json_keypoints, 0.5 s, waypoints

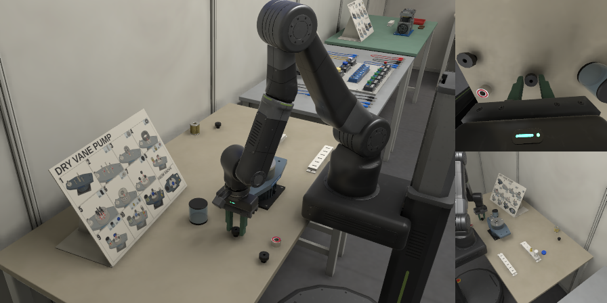R 306 278 25, 0 0 -100, 100 -1 0, 32. Base. Camera -133 1116 799, 43 -76 -48, -87 -50 1
{"arm": {"points": [305.8, 278.1, 145.4, 280.0, 277.9, 25.4, 331.7, 277.6, 25.4]}, "base": [0.0, 0.0, 0.000]}

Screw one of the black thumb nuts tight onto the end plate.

{"arm": {"points": [308.0, 273.9, 170.4, 290.7, 273.5, 50.4, 325.9, 273.2, 50.5]}}
